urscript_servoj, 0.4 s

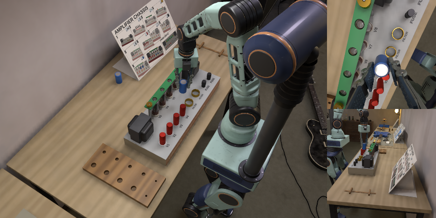R joints -22 10 -48 132 12 43 21, 337 -127 1027, 0 2 -100, -82 -57 -1, 34. Torso joints 416. Base. Camera -76 718 2040, 32 -52 -79, -85 -52 0
servoj([-0.3880, 0.1675, -0.8456, 2.2978, 0.2116, 0.7475, 0.3594])
rq_move(193)
set_torso([0.416])
set_base([0.000, 0.000, 0.0000])

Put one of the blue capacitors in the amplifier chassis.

servoj([-0.2634, 0.2833, -0.7874, 2.4119, 0.4022, 0.5638, 0.0646])
rq_move(207)
